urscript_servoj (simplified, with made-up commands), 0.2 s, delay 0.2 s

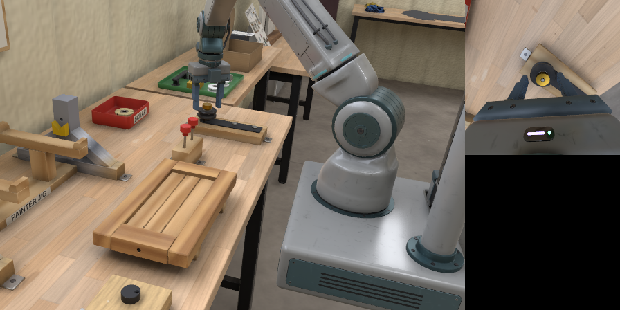R joints 14 43 -37 95 31 52 164, 477 -351 78, 1 -1 -100, -74 -67 0, 60. Torso joints 528. Base. Camera 133 819 514, 19 -88 -44, -96 -25 8
servoj([0.2481, 0.7447, -0.6529, 1.6641, 0.5461, 0.9142, 2.8693])
rq_move(115)
set_torso([0.528])
set_base([0.000, 0.000, 0.0000])

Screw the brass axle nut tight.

servoj([0.2352, 0.6531, -0.6716, 1.6379, 0.4650, 1.0077, 2.7832])
rq_move(15)
set_base([0.000, 0.000, 0.0002])
